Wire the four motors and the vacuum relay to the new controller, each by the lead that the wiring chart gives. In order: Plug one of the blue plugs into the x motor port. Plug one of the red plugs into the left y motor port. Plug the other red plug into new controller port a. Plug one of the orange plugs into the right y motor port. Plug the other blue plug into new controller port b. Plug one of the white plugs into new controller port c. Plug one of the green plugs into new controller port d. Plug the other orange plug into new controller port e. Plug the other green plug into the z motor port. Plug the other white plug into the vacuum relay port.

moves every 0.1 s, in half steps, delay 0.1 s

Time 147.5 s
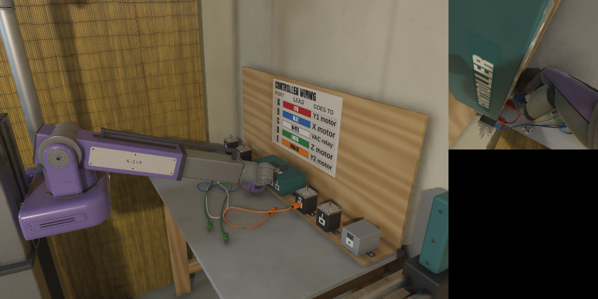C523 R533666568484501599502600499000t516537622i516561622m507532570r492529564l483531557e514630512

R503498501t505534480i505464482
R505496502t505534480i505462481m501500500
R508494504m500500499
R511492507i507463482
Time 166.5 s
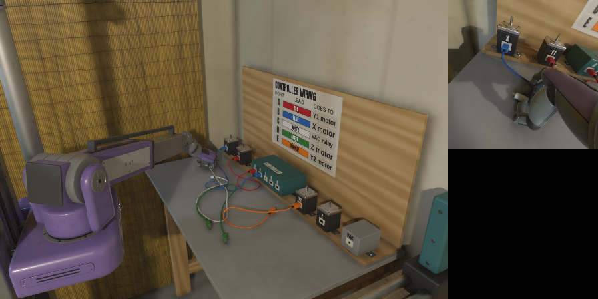C523 R480678620494594534599501515008t517529604i518566605m507537587r491531579l482532570e449625572

Rt500502500i500499500
Rt500505500i500496500
hold
R499502498i501496500
Rt500502500i501496499
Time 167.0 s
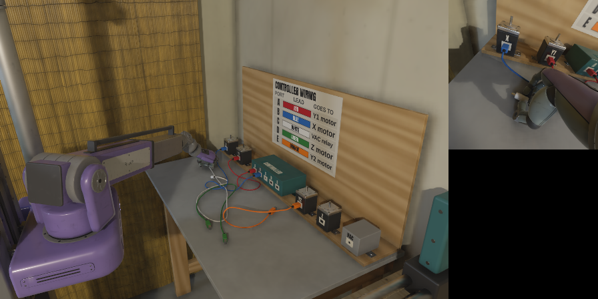C523 R480678620494594534599501515003t518532604i518563604m507537587r491531579l482532570e449626572

Ri501496499
Rt499502500i500496499
Rt500503500i499500500
Rt500501499i500498499m500499499l501500500
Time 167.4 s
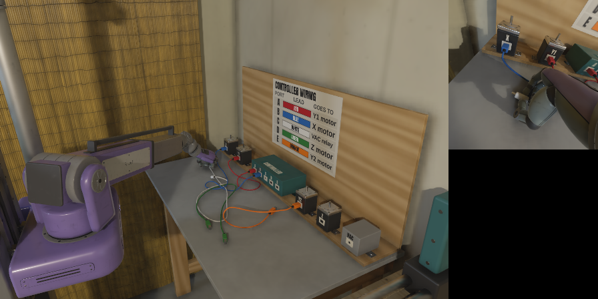C523 R480678620494594534599501515000t518534603i519559604m507537587r491531579l482532570e449626572

Rt500504498i501495497m500498496r500499496l501500497
Rt500506497i501492496l502499496
Rm500498496r500499496l502499496
Rt500507497i501492496m500498496r500499496l501499496
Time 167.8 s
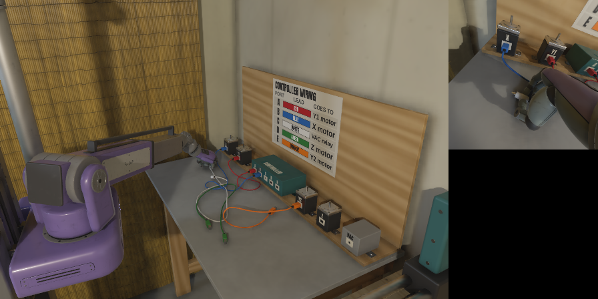C523 R480678620494594534599501515000t518536603i519558603m507535584r491531576l483532568e449626572

R499496496m500498496r500499496l501499496
R499486496m500499496r500499496l501499496
R499476498t500505497i501493496m500499496r500499496l501500496
R502466499t500503498i501495497m500499496r500499496
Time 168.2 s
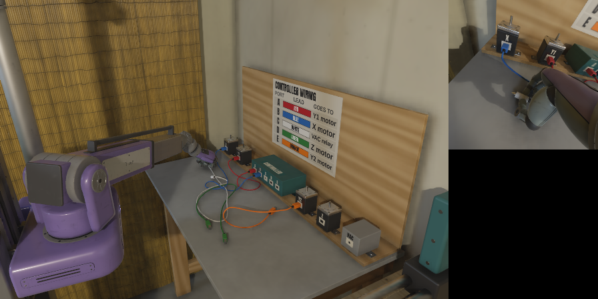C523 R480677620494594534599501515000t518536604i519558604m507533579r491529572l484530562e449625571

R502460499t500502499i501496498m500499496r500499496
R499462498m500500497r500500496
R499472498l500501500
R499482498t500502498m500501499l500501501
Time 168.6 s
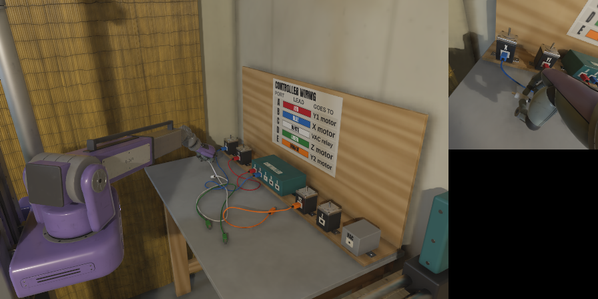C523 R480670620494594534599501515000t518536604i519559604m507532574r492528568l484530559e449619571

hold
hold
hold
hold
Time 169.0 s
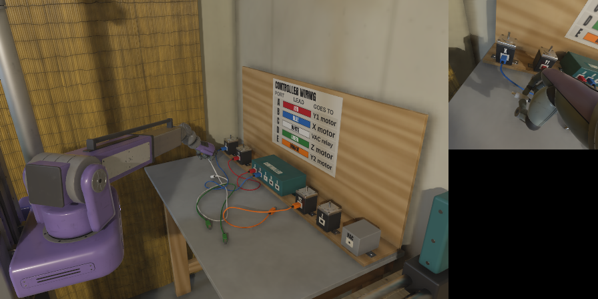C523 R480668620494594534599501515000t518536604i519559604m507533573r492529568l483531559e449617571

hold
R512482481503508503500
R526464459506516506500
R537450436510526511500
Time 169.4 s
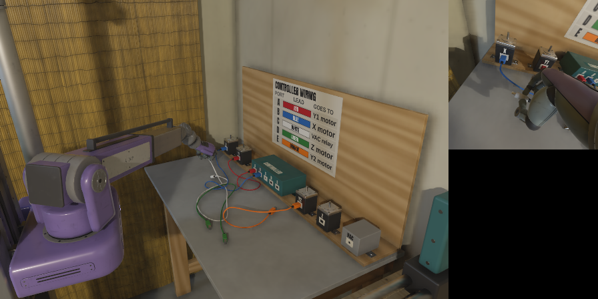C523 R481667619494594535599502513000t518536604i519559604m507533573r492529568l483531559e449616570

R545448421512534517500
R548454412514542521500r500501498
R553466408514546521500t500503498i501494497m500500499r500500497
R555476407512548523500t500504497m500500498l500500499
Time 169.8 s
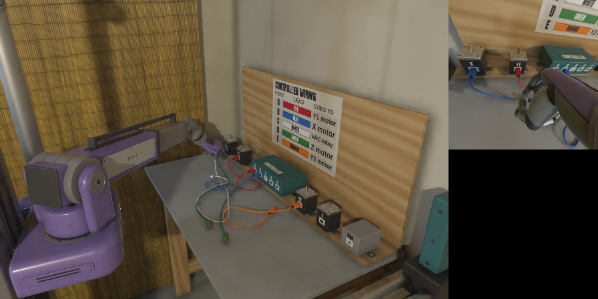C523 R490657604493589544599513490000t518536604i519559604m507533573r492529567l483531559e456607557

R558486406510550524500t500505497i501493496r500500496
R558496404508552525500t500506497i501492496m500500498
R557502402508554525500t500507496i501491495l501500500
R557506402506554523500i502492495l501500500
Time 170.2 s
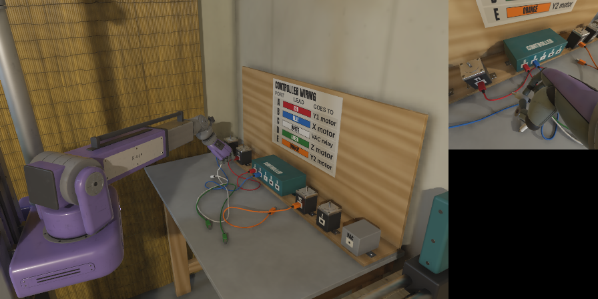C523 R501654584496584554585532458000t518536604i519558604m507533571r492529565l483531557e467602544

R555510403504552524500
R558522404503550522500
R561534413501546521500
R566542439498540518500
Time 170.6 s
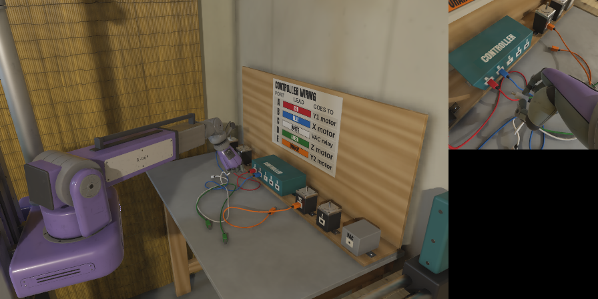C523 R513657564503581558557547432000t518536604i520558604m507533570r492529565l483531557e479601532

R562540470496530514500
R545530491496518508500
R527516497499508503500
R510506499t501505496i500494496m500500499
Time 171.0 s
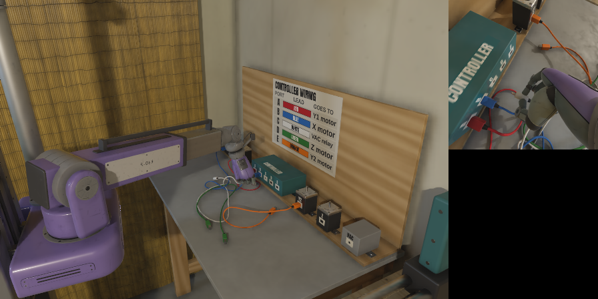C523 R526665556507582556535551421000t518536604i520558604m507533570r492529565l483531557e493607530

Rt501503498i500496498
Rt500502498i500497498m500500501l501500501
Rm500500502r500500499l501500502
Rm500500503r499500500l501500503
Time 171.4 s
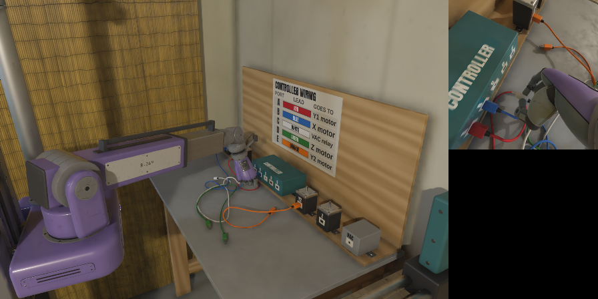C523 R527666556508582556534551421000t518536604i519559604m507533570r492529565l483531557e495608531

hold
hold
hold
hold
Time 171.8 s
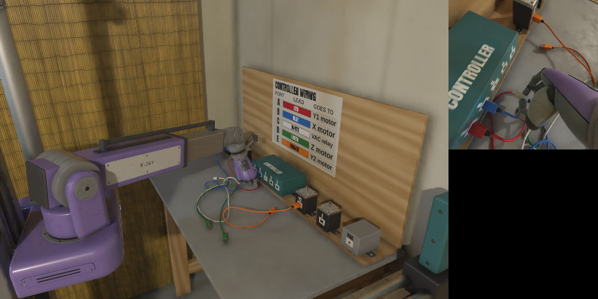C523 R527666556508582556534551421000t518537604i519559604m507533573r492529566l483531558e495608531

R514504504500496500500
R526510508501492502500
R529510509499492503500
R523508507498492501500
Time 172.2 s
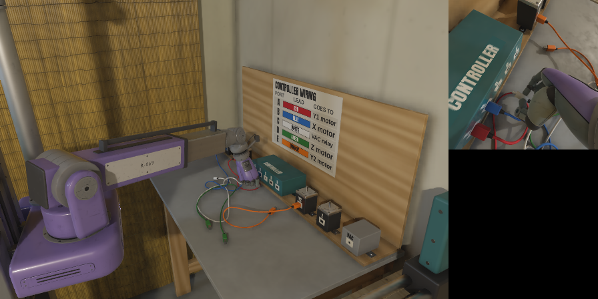C523 R530668557506582556536551422000t518537603i519559604m507533573r492529566l483531558e498609532

R520504504500496500500
R516500503
R510498503
R504498501
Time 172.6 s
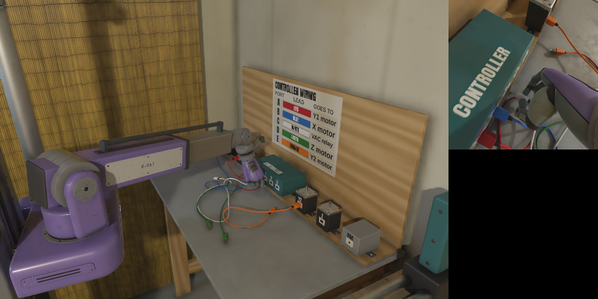C523 R534669559503583556538551423000t518537603i519559604m507533573r492529566l483531558e502610533

hold
hold
hold
hold
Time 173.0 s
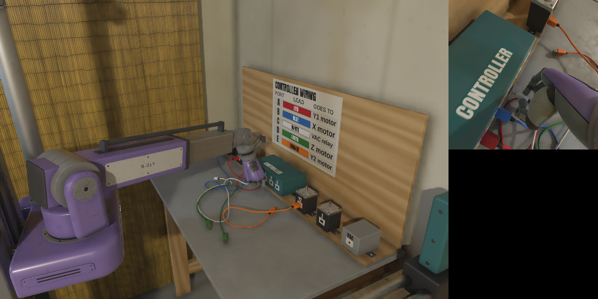C523 R535669559504583556538551423000t518537603i519559604m507533573r492529566l483531558e503610533

hold
R502498499502498499500
R507498502
R512498504
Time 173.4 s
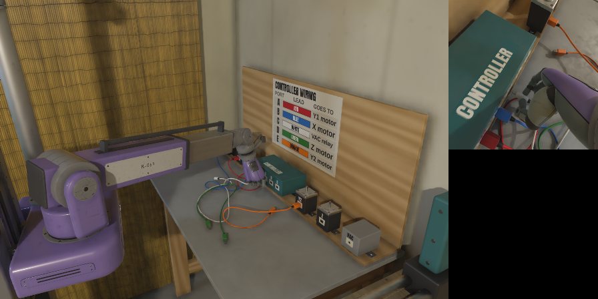C523 R535669560503583556539551423000t518537603i519559604m507533573r492529566l483531558e503610533

R514498504
R509498501
Ri501495498m500500501r500501499
Rt500503498i501494498m500500499r500501498l500500501
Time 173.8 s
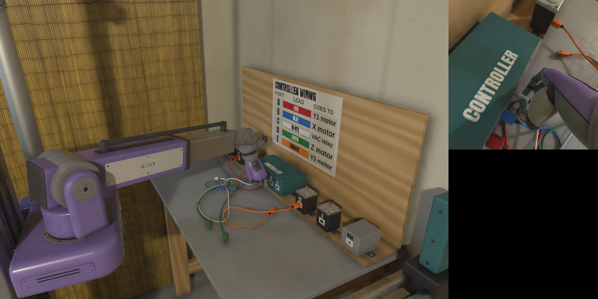C523 R537669561503582556539551423000t517537603i519559604m507533573r492529566l483531558e505610534

Ri501494497r500500497l501500500
Rt501505497i501493497m500500498l500500499
Rt501506496i501493496m500500498
Rt501508494i502491494m500500499
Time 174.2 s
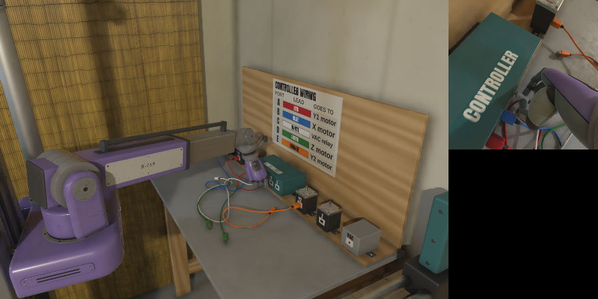C523 R538669561503582557539551423000t517537604i519558604m507533572r492529565l483531558e505610534

Rt502514491i503486491l501500501
R502496499t502516489i503485489
R504496499t502518488i503484489l501500500
R506496500i503485490m500500499r500500498
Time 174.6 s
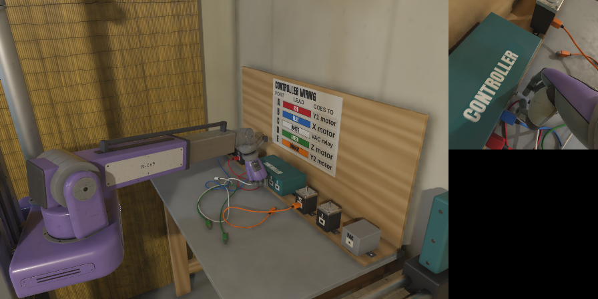C523 R538669561503582557539551423000t517537604i519557603m507533571r492529565l483531557e505610534

R509498501
R510498503t503518487
R512498504
R512498504
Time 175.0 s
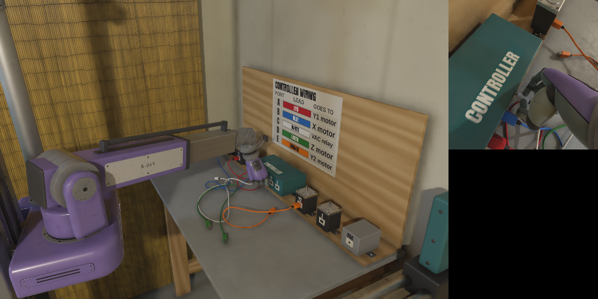C523 R538669561503582556539551423000t516537604i519557603m507533570r492529564l483531557e506610535

R512500504
R512500504
R510500505500498500500
R510500503
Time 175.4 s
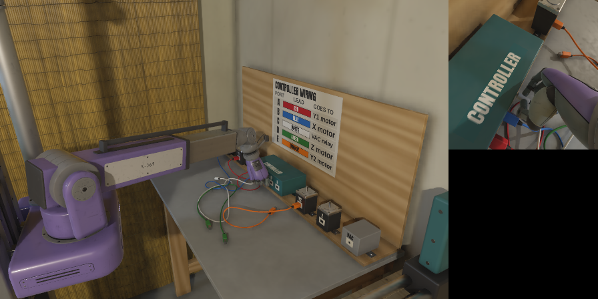C523 R539669561503582556539551423000t515537604i519557603m507533570r492529564l483531557e507610535

R507498502
R504498499
hold
R504498499
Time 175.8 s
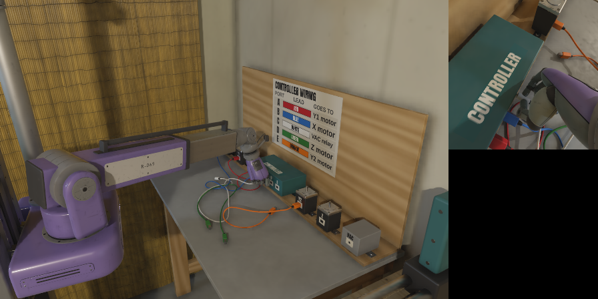C523 R539669561503582556539551423000t515537604i519557603m507533570r492529564l483531557e507610535

hold
Rt506518486i503485490
hold
hold
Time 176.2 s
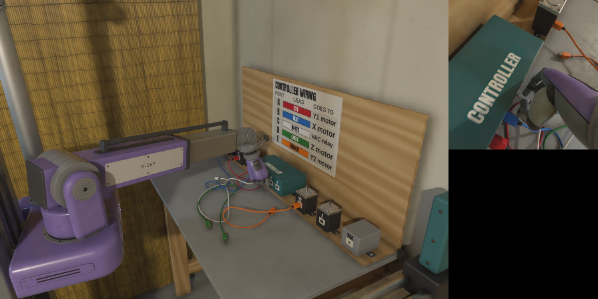C523 R539669561503583556539551423000t515537604i519557603m507533570r492529564l483531557e507610535

R504500499
R506502498
R508502499
R509500501
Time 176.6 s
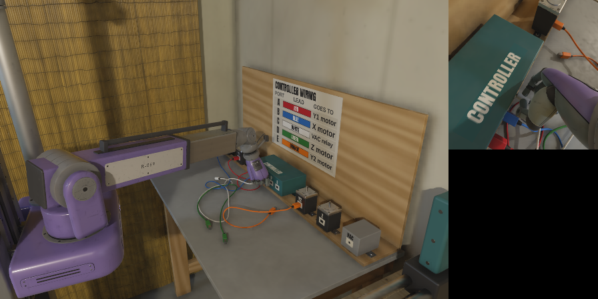C523 R539669561503582556540551424000t516537604i520557603m507533570r492529564l483531557e507610535

R511500501
R511500502
R514500504
R515500506
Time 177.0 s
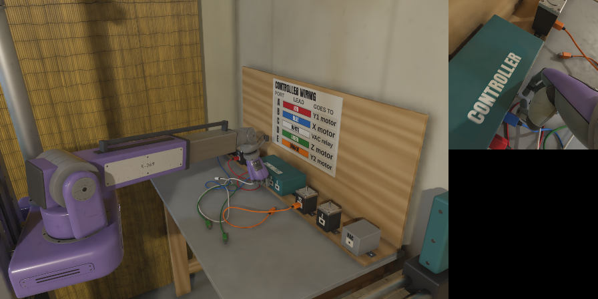C523 R539669561503583556539551423000t516537604i519557603m507533570r492529564l483531557e507610535

R515500507t504517488i503484488
R515502506
R512502504
R510502503
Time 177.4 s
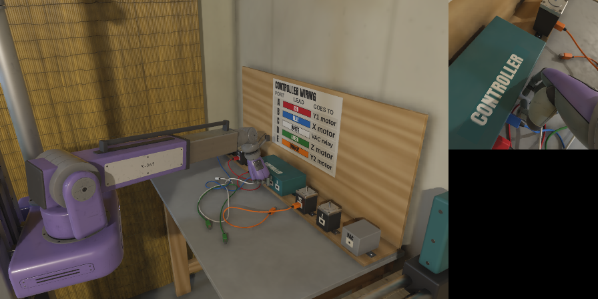C523 R540669562503583556539551423000t515537604i520557603m507533570r492529564l483531557e508610536

R504502501
R502502499
R501502497500500500500
R501502497
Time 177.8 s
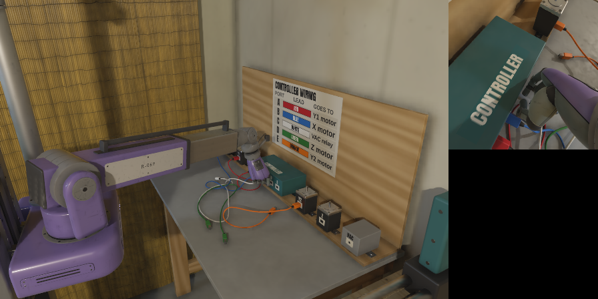C523 R540669562503582556539551423000t516537604i520557603m507533570r492529564l483531557e508610536

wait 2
Rt502509495i501491495r500500499
R502500499t499500500i500500501r500500501
Rt500499500i500501500r499500500
Rr500500499
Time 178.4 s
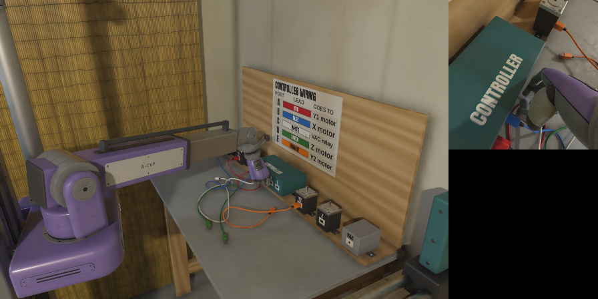C523 R540669561503582556539551423000t515537605i519557604m507533570r492529565l483531557e507610535

Rt500499500i500501500r500500499
Rt500498500
Rt500494500i500505501m500500501r500500501l500500501
Rt501491501i499510502m500501508r500500505l500500502
Rt502490501i498511502m499502509r499501509l500500509
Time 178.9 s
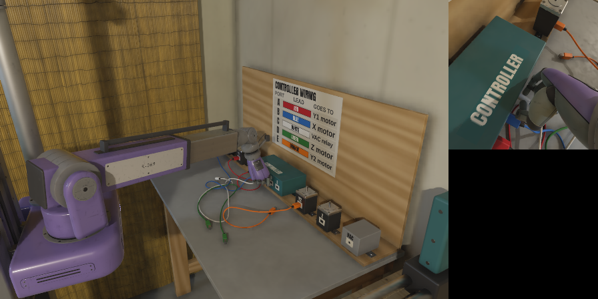C523 R540669562503583556539551423000t515533604i519560604m507533570r492529565l483531557e507610536

Rt502496500i499506501m499502509l500501507
Rt501500499i499501500m499502508r499502507l500501507
Rm500502507r500501503l500501504
Rm500501505r500501503
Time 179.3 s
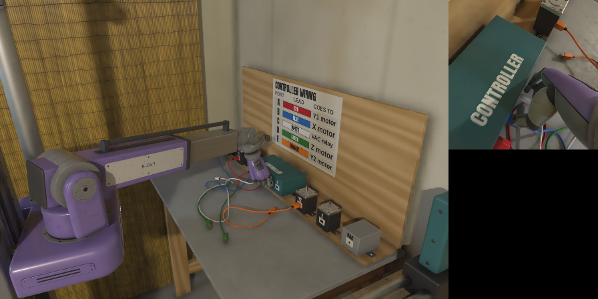C523 R540669562503583556539551423012t517526605i518570606m506535581r491530574l482531565e508610536

R500496500m500501503r500501502l500501502
R499492498l500501502
R498486494l500501503
R499478490
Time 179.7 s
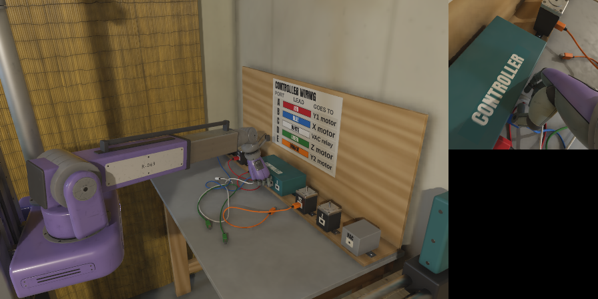C523 R540669562503583556539551423011t517527604i517569605m506536586r491531578l482532568e508610536

R500472487
R500464487l500500501
R500454487
R495448485
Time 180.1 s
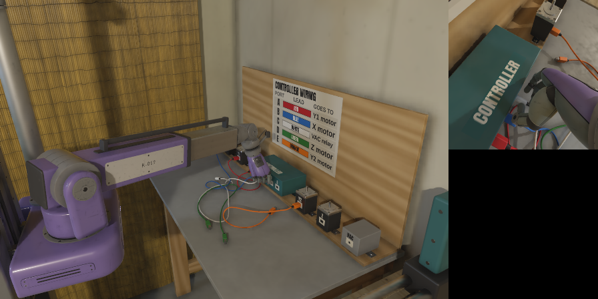C523 R540663560503582556539551423011t517527604i517569605m506536586r491532578l482533570e507605534

R486446484
R478452484
R476462487
R483480489
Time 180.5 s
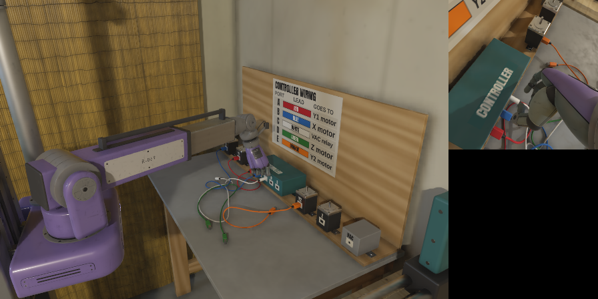C523 R538653557503582556539551423011t517527604i517569605m506536586r491532578l482532570e505596531

R494490494
hold
hold
R499498498
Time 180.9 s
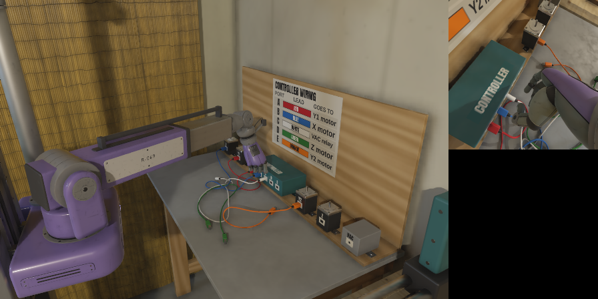C523 R536650556503583556539551423011t517527604i517569605m506536586r491532578l482532570e503594530

Rt501500501i500501502
Rt501495506i499508509
Rt500482515i497521514
Rt500472516i498527511
Rt499471510i500522504
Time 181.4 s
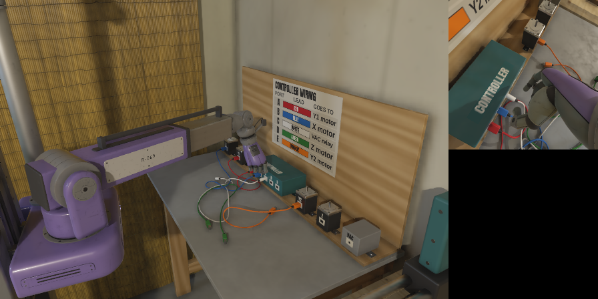C523 R536650556503583556539551423030t518515616i515584618m506536587r491532578l482532570e503594530

Rt499482503i501513499
Rt499490500
Ri500503499
Rt498498500
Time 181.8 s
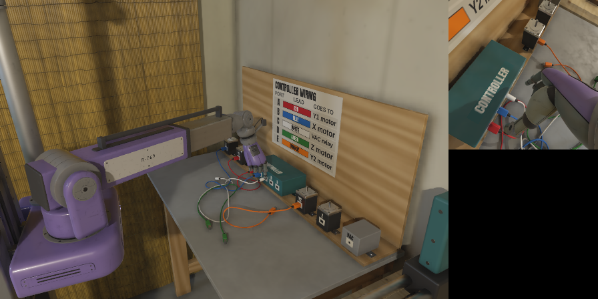C523 R536650556503583556539551423064t517491622i516602619m506536587r491532578l482532570e503594530

R495500491496490501500t498505500i500497501
R484502478491474503500t499509500i500493502
R476502466486456507500t500511500i500490503
R470504462482442510500t500510500i500490503
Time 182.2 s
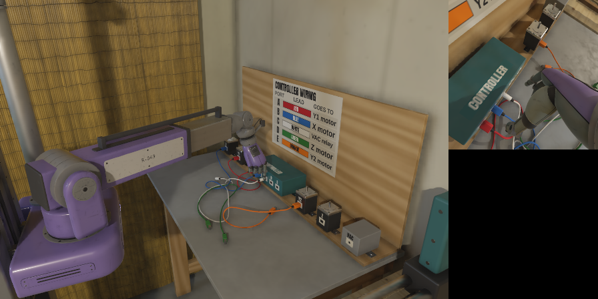C523 R534651553495585552548548427056t515497622i516598620m506536587r491532578l482532570e503594528

R468504462481434513500t500511500i500491502
R467504465481430513500t499511500i499491501
R469502466482430515500t499509500i499491501
R469502466482430515500t500506500i500490501
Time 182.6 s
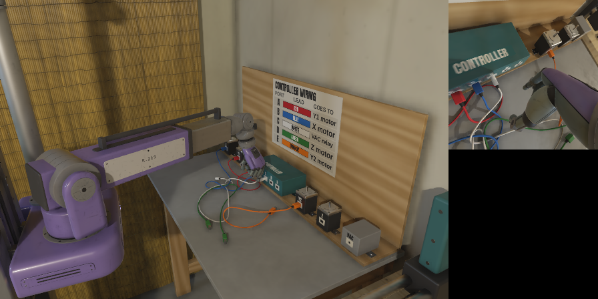C523 R525652544463589527577545455034t515511622i515584623m506536587r491532578l482532570e502593522

R472500469484430514500t500505500i500489500
R472500474486428515500t500505500i500491500
R474500475489428517500t500505500i500494500
R474502475489430518500t500507500i500494500
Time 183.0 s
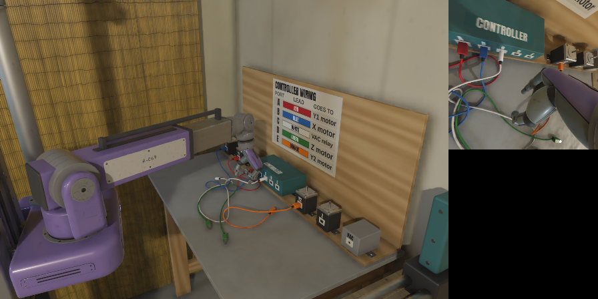C523 R519653537448585493586551493022t515518622i515573623m506536587r491532578l482532570e503593521

R475502477489430518500t500507500
R473502478491428518500t500507500
R471500478493428517500t501505498i501490499m500500499r500499499
R471498478494430519500t500501500i500499500m500500501
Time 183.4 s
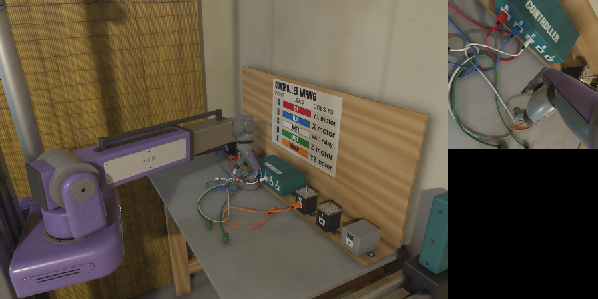C523 R515653532449578464574561527012t515525622i515568623m506536587r491532578l482532570e503594521

R471498476496428518500t500502500i500499500m500500501
R470498474499428515500t500501500i499505500
R467498473502428512500t500501500
R467498473506428511500
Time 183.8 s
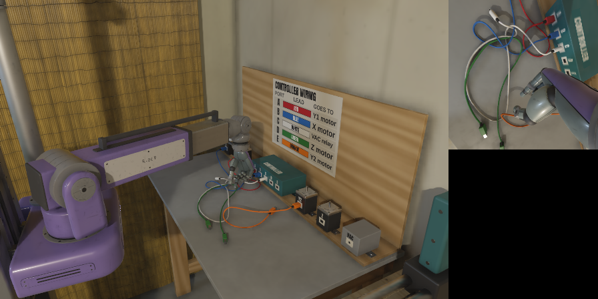C523 R509653527466572439544569558009t515527622i515567623m506536587r491531578l482532570e500595521

R467498473508428506500
R467498471511428501500
R467498471514428497500
R468498469513428495500
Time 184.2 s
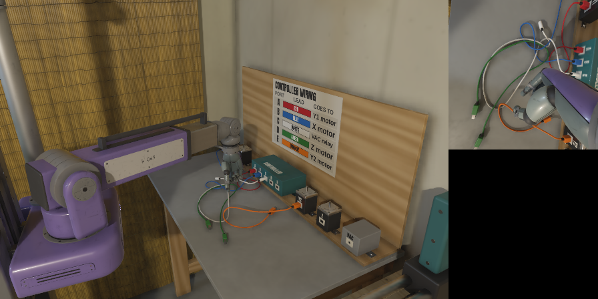C523 R503653521499576434505565575010t515527622i515568623m506536587r491531578l482532570e490595515

R469500466511428494500
R467504467507426495500
R467506467503428501500
R469506464496428506500
